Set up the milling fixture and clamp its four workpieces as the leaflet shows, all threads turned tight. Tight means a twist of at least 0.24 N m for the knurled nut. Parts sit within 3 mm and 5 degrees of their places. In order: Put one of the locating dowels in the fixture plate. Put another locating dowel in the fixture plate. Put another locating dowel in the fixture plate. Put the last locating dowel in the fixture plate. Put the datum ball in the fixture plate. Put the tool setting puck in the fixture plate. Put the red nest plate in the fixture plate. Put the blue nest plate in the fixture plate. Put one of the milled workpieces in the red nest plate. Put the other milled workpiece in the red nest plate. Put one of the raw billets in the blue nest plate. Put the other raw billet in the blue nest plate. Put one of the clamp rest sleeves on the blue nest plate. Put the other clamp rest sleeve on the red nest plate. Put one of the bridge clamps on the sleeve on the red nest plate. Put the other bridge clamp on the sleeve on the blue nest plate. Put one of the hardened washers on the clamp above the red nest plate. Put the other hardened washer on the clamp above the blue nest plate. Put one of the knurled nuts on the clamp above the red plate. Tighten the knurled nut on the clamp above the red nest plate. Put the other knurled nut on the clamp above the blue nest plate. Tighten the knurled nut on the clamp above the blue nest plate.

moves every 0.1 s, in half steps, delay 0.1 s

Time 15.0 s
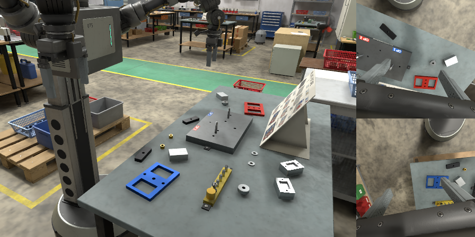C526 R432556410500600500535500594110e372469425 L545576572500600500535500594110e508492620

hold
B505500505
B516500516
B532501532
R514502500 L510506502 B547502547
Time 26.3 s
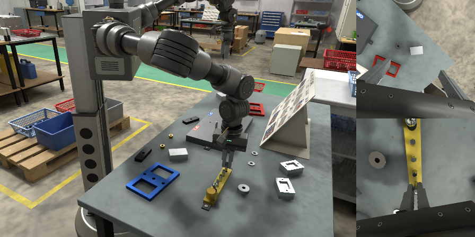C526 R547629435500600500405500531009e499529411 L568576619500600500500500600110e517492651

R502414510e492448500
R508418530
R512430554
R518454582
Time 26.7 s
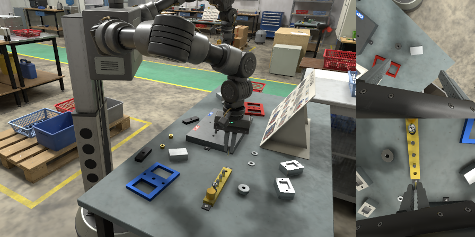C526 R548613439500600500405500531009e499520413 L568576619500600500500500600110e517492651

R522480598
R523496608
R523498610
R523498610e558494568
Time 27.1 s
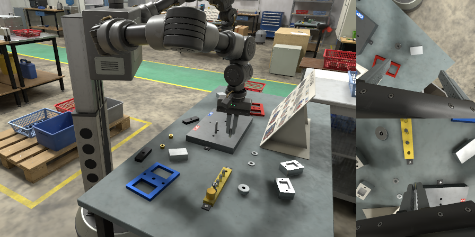C526 R552609458500600500405500531009e510518424 L568576619500600500500500600110e517492651

R523500610e556494572
R523500608e554496578
R523500610e550498580
R523500610
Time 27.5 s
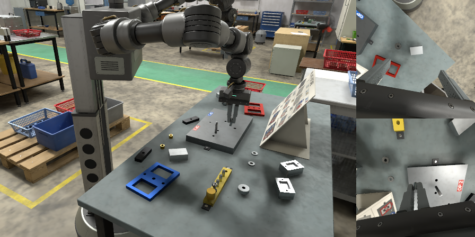C526 R557609480500600500405500531009e521518440 L568576619500600500500500600110e517492651

R523500608
R523498608
R523498610
R523500610e528492602
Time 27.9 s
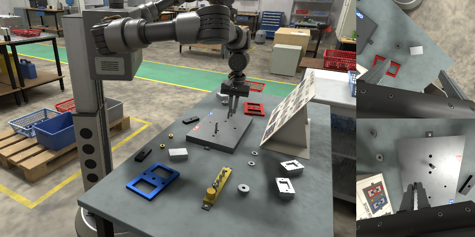C526 R562609503499600500405500531009e530519459 L568576619500600500500500600110e517492651

R523500608e521486610
R523498608e515490610
R522500606e511506608
R522508602e506512606
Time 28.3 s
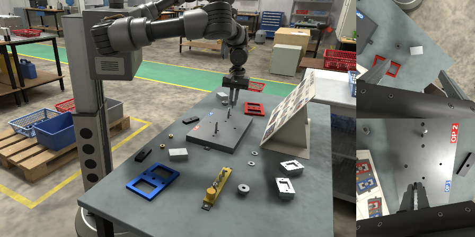C526 R567609525499600500405500531009e533517482 L568576619500600500500500600110e517492651

R522522594
R518542574
R510560550
R506568524
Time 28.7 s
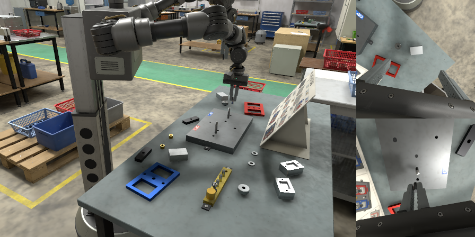C526 R571615542499600500405499531009e533525500 L568576620500600500500500600110e517492651

R502564506
R500548498
R498530498
R500512500
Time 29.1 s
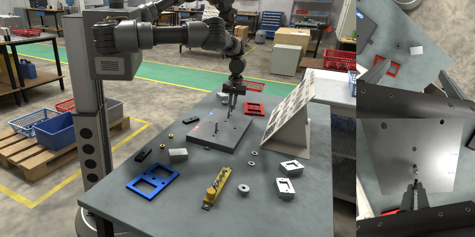C526 R571626544500600500405500531009e534532502 L568576619500600500500500600110e517492651

hold
hold
hold
R498502502
R498506504
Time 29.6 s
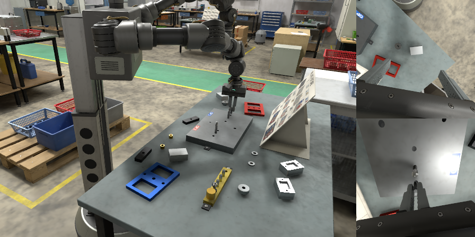C526 R571627544500600500405500531009e534533502 L568576619500600500500500600110e517492651

hold
R500506500
R500508500
R500512498
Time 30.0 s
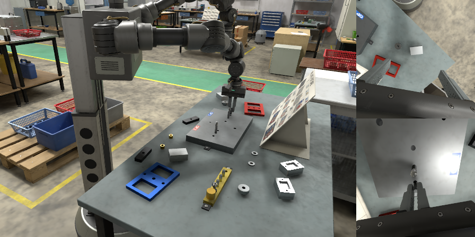C526 R571628545500600500405500531009e534534503 L568576619500600500500500600110e517492651

R500514500
R500516500
R500516500
R500514500
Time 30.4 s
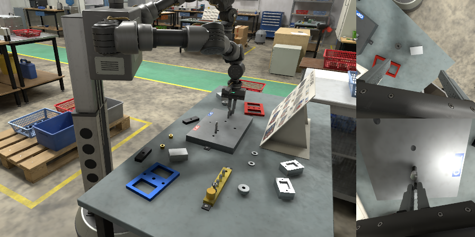C526 R571632545500600500405500531009e533536503 L568576619500600500500500600110e517492651

R500508500
hold
hold
R500504500500500500511
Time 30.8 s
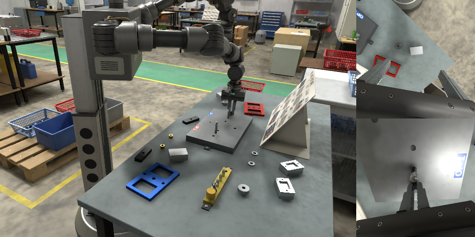C526 R571633545500600500405500531009e533537503 L568575619500600500500500600110e517492651

hold
hold
R500500500
hold
hold
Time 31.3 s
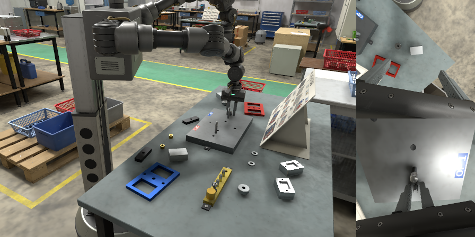C526 R571633545500600500405500531020e533537504 L568576619500600500500500600110e517492651

R500488500
R500472500
R500452498
R498438494500500500506
R494428476
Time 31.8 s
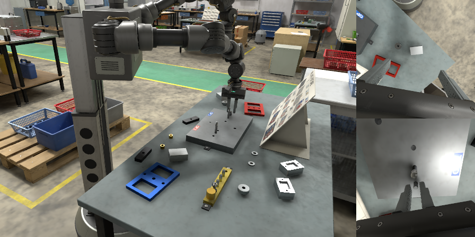C526 R571627545500600500405500531020e534531501 L568576619500600500500500600110e517492651

R488428456
R482448426
R478472404
R475492390
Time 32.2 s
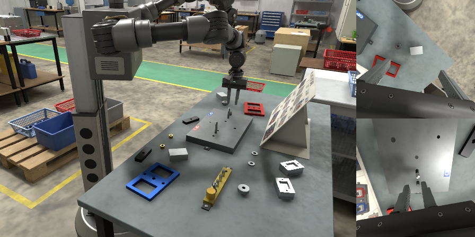C526 R568614534500600500405501531026e534523485 L568576620500600500500500600110e517492651

R475498390e489486388
R475500392e482488394
R473498392e476490396
R473500390e470492396
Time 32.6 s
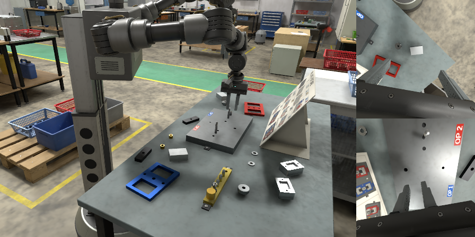C526 R564614512501600500405500531026e531521462 L568576619500600500500500600110e517492651

R475500392e466494402
R475500390e462496406
R473500390e456496408
R475500392e452496412
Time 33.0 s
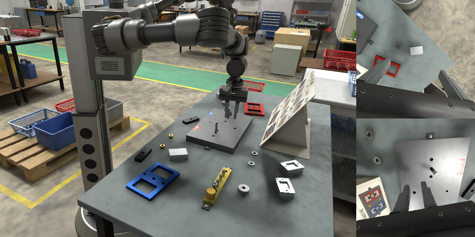C526 R558614489500600500405500531026e523519443 L568575619500600500500500600110e517492651

R475500392e448498416
R475500392e444500418
R473500390e442500424
R473500390e440500430
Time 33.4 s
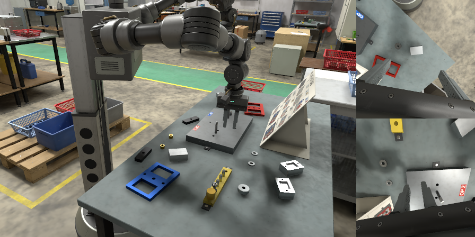C526 R554614470500600500405500531026e515519430 L568576619500600500500500600110e517492651

R475500390e438502434
R475500392e438504440
R475502392e440506446
R476514400e446512454
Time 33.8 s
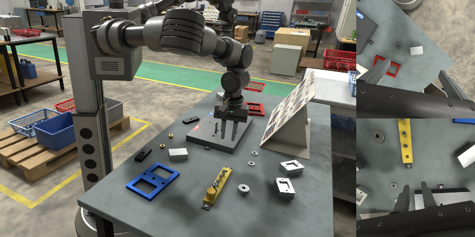C526 R548614445500600500405500531026e499520413 L568576619500600500500500600110e517492651

R478530412
R484546438
R492554464
R496544484e498532494
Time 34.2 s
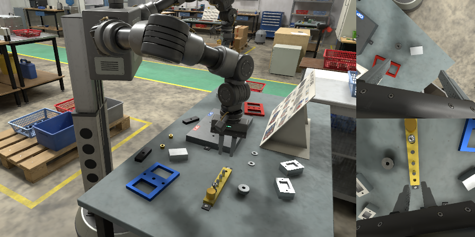C526 R544621429500600500405500531026e494525408 L568575619500600500500500600110e517492651

R498528496e498528496
R498514500
hold
hold
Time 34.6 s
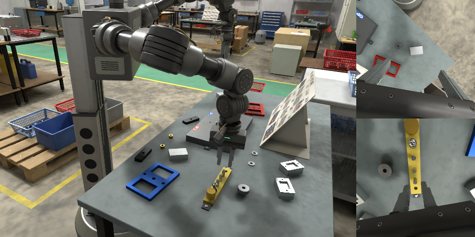C526 R543626428500600500405500531026e493529408 L568576619500600500500500600110e516492651

hold
hold
R502512500
R502524500
R500536500
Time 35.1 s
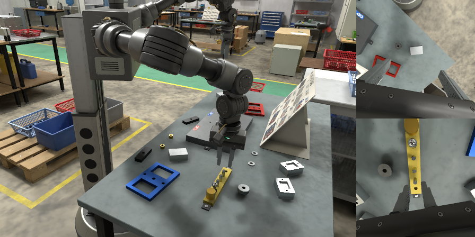C526 R544627428500600500405500531026e494529408 L568576619500600500500500600110e517492651

R500538500
R500534500
R500524500
hold
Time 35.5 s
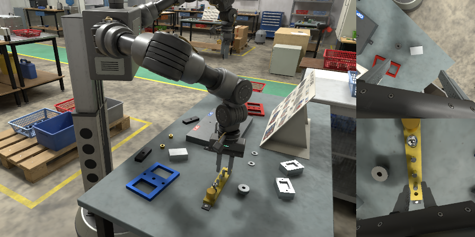C526 R544635428500600500405500531026e495534409 L568576619500600500500500600110e517492651

R500502500
hold
R500500500500500500474
hold
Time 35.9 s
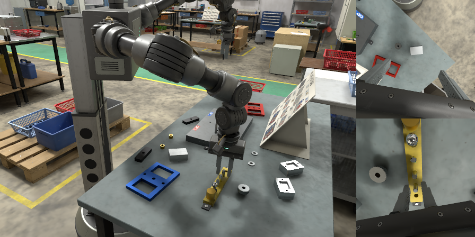C526 R544636428500600500405500531026e496534409 L568576619500600500500500600110e517492651

hold
hold
hold
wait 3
R500488500
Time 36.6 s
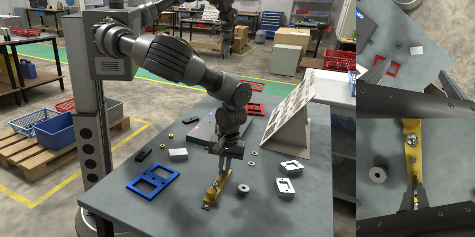C526 R544636428500600500405500531009e496534409 L568576619500600500500500600110e517492651

R500474500
R500454502
R500442508
R504434530e504460506
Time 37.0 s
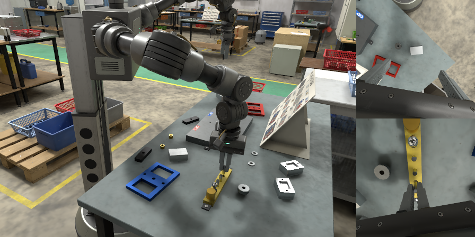C526 R544628428500600500405500531009e494530408 L568576619500600500500500600110e517492651

R510438556e518460516
R516458582
R520482598
R520496606
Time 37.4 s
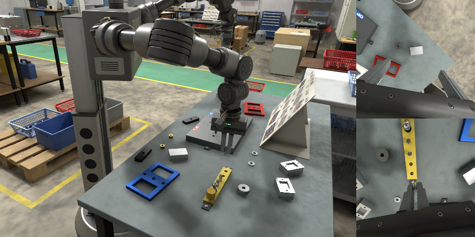C526 R546619443500600500405500531009e500525413 L568576619500600500500500600110e516492651

R519498610
R519500610502500500500
R519500610e560498566
R519500608e558498570
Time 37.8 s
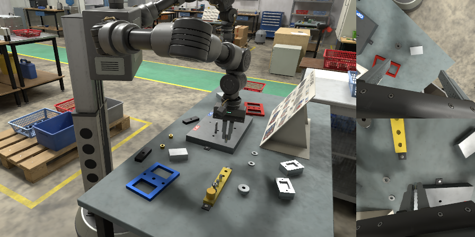C526 R551619465500600500405500531009e513525425 L568575619500600500500500600110e517492651

R519498610e556496576
R519500610
R519498610
R519500608
